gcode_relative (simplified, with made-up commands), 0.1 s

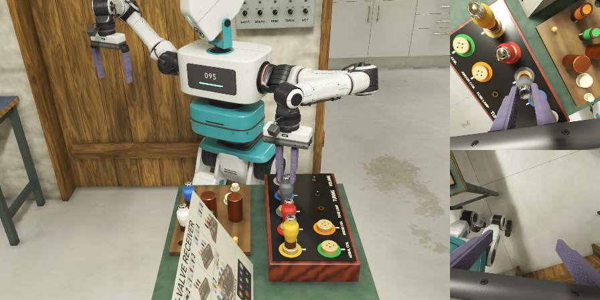R 254 -359 1146, 0 0 -100, 0 -100 0, 128. L 404 403 999, 0 0 -100, 9 -100 0, 27. Base. Camera 1426 815 1724, -74 -45 -50, -49 87 -5

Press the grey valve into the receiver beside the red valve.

T2 G91 G1 X0.0 Y-0.2 Z-2.3 A0.0 B0.0 C0.0 S0.2
